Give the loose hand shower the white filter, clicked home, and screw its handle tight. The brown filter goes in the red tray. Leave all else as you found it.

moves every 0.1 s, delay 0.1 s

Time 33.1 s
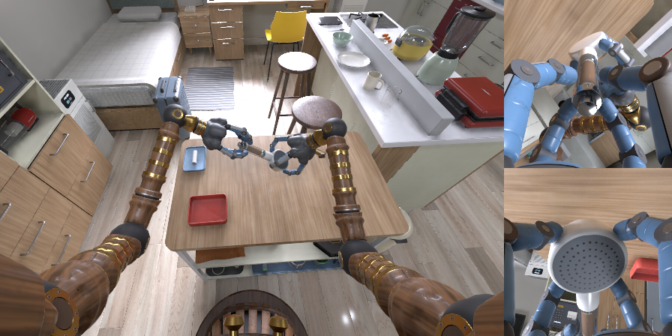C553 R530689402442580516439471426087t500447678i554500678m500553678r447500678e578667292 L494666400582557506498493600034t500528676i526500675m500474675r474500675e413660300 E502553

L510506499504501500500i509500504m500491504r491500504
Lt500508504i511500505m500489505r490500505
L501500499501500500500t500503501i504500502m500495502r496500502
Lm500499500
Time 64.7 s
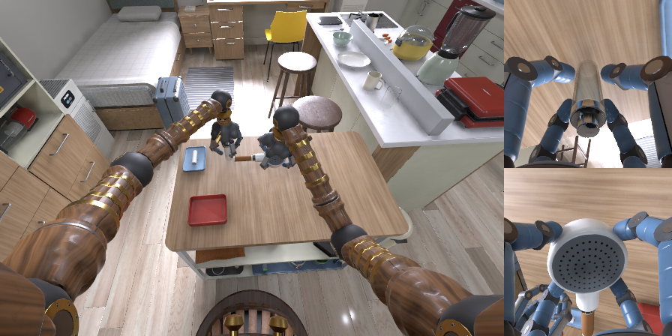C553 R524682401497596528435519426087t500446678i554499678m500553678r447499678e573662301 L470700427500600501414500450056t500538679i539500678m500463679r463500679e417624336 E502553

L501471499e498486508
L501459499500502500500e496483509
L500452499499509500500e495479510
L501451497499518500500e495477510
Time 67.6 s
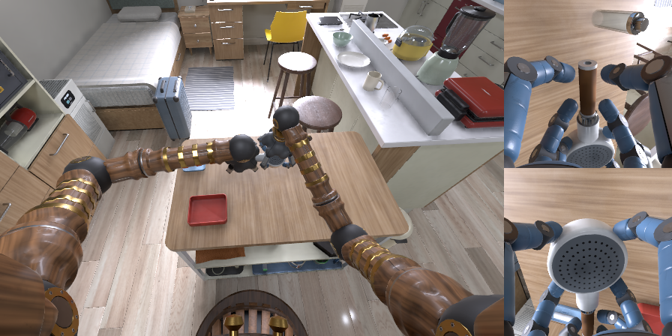C553 R524682401497596528435519426087t500446678i554499678m500553678r447499678e573662301 L489681397495583556425460552039t500531676i530500676m500472676r472500675e393621329 E502553

Li506500503
L500499499
hold
Lt500496499i498500500m500502500r502500500
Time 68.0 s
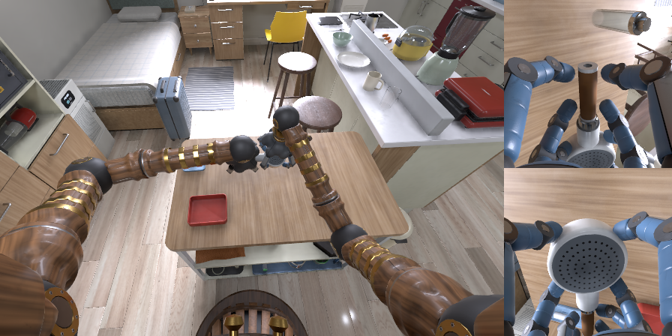C553 R524682401497596528435519426087t500446678i554499678m500553678r447499678e573662301 L489682397495583556425460552051t500535679i536500678m500465679r464500679e393621329 E502553

Lt500491499i492500500m500508500r508500500
Lt500488500i489500500m500512500r511500500
Lt500491500i489500500m500511500r512500500
Lt500498498i496500497m500505497r504500497
Lt500493494i488500492m500513492r511500493
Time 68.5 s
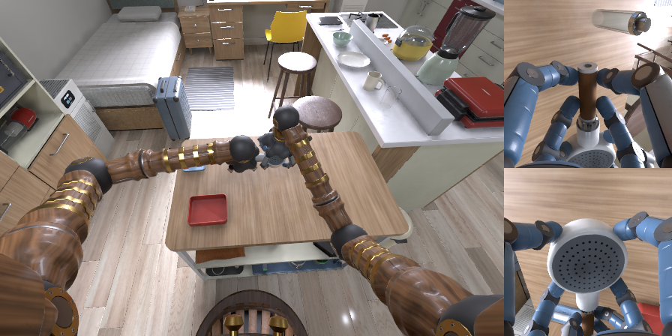C553 R524682401497596528435519426087t500446678i554499678m500553678r447499678e573662301 L489682397495583556425460552034t500526680i528500680m500473680r473500680e393621329 E502553

Lt500486491i479501487m499521486r519499488
Lt500485492m499521488r519499489
R502499499 Lt500487493m498519489
R507499499 Li482503490r516498491
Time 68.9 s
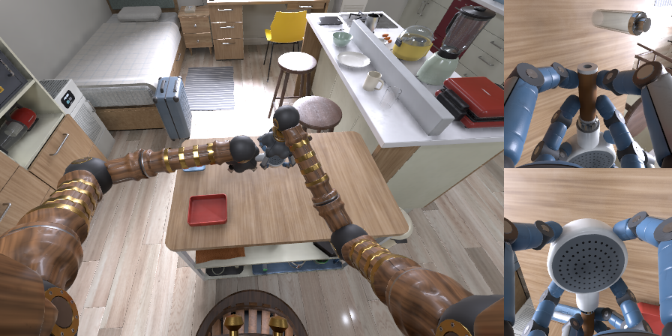C553 R524682401497596527436519426087t500446678i554499678m500553678r447499678e573662301 L489682398495583556425460552030t500525677i525499676m502475677r476501676e393621329 E502553

R514499500
R523499501 Li482504491m497519490r516497492
R527500500500500501500 L500499498
R528501496499500505500 L497500495i482505491m497517491r516496492
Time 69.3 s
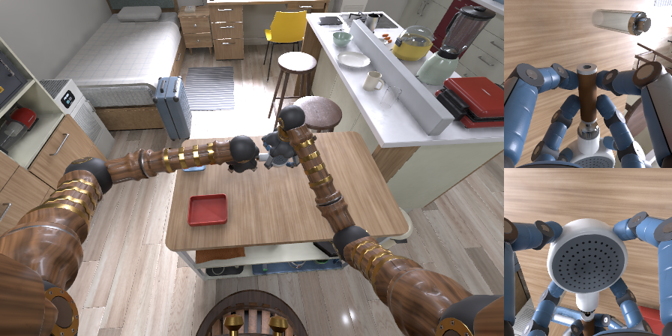C553 R531682401497596528435519426087t500446678i554499678m500553678r447499678e576663299 L489682397495583556425460552029t500524677i525498676m502476676r476502676e393621329 E502553

R526502493498500509500 L492502490499500499500
R523503492498500510500 L484506481497500499500
R519503491498500510500 L476509472495500500500i482506491m496517491r516495492
R513502493498500508500 L469512465494500500500
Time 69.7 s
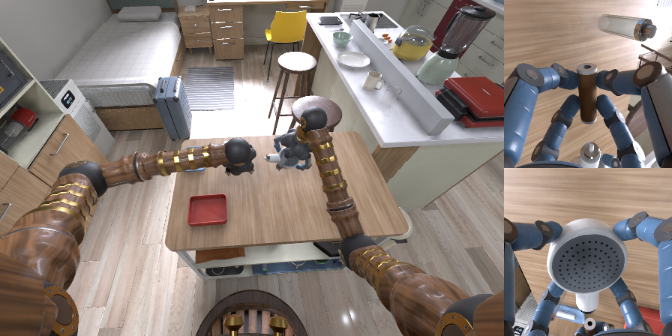C553 R541683399484596525434509426087t500446678i554499678m500553678r447499678e579666293 L484684391496584553424462554029t500524677i525498676m502476676r476502676e386623323 E502553

R508501496498500505500 L465514461493500500500
R503500498 L464515459492500500500t500487493i482507490r516494492
L464515459492500500500e466498470
L465514461493500499500
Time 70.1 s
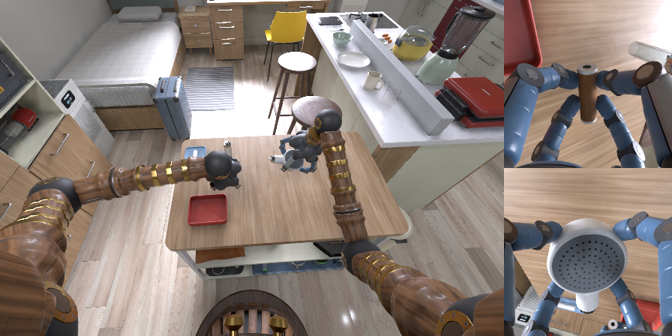C553 R544684398478595523434503425087t500446678i554499678m500553678r447499678e581666292 L470690375496589545424468557029t500525677i525499676m502476676r476502676e371624309 E502553

R501499499 L468513464493500500500i482508490
L473511469494500500500
L480508475495500500500
L486505483496500500500
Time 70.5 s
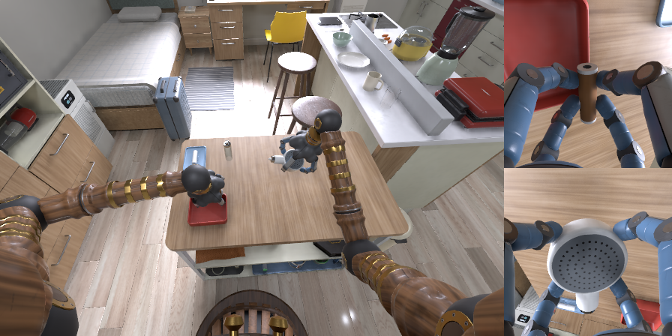C553 R544684398478595523433503425087t500446678i554499678m500553678r447499678e581666292 L457696360498593538424474560029t500525677i525499676m502476676r476502676e360623297 E502553

L492503490i482509490m495517491r515493492
L497502495
L499500498499500501500
hold
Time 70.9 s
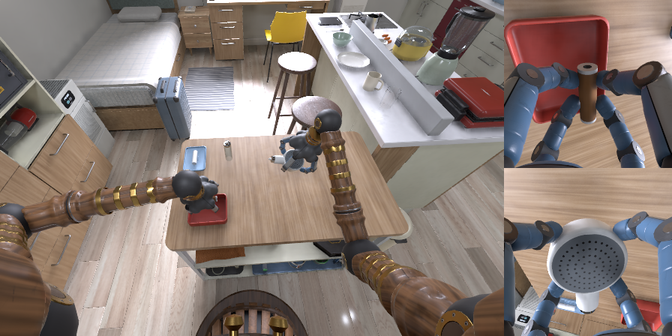C553 R544684398479595523433503425087t500446678i554499678m500553678r447499678e581666292 L454697356498594535424476561029t500525677i525499676m502476676r476502676e358622295 E502553

hold
L502504499i482510490m494517491
L504510499
L504515499
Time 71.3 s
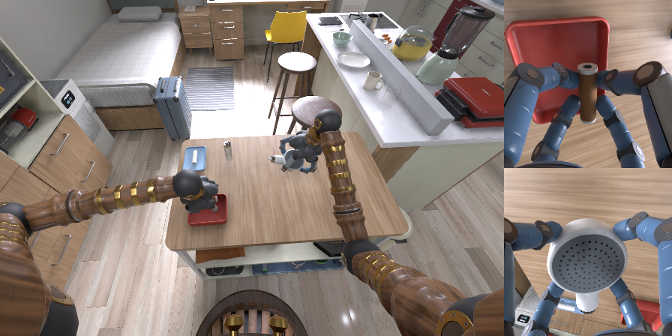C553 R544684398479595523433503425087t500446678i554499678m500553678r447499678e581666292 L454699356497594534424476561029t500525677i525499676m502476676r476502676e359623295 E502553

L504518500
L502520499
L501518499t501486493i482511490m493517491r515492492
L500514499
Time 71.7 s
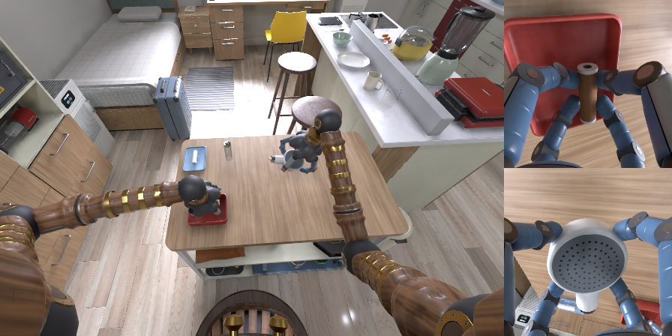C553 R544684398479595523433503425087t500446678i554499678m500553678r447499678e581666292 L455707356497594534424476561029t500525677i525500676m502476676r476502676e361626295 E502553

L501510498
hold
hold
L500499499
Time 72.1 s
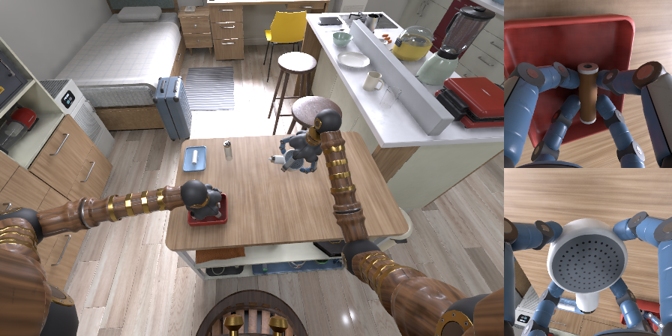C553 R544684398479595523433503425087t500446678i554499678m500553678r447499678e581666292 L455711356497594534424476561029t500525677i525500676m502476676r476501676e362627294 E502553

Lt501486492i482512490m492516492
Lt501489494i486504493m496512494r512496494
Lt500496498i495503498m498504498r504498498
L501500499t500501500i501500500m500499500r499500500
Rr538500484 L501501499t500502500i501501500r499500500
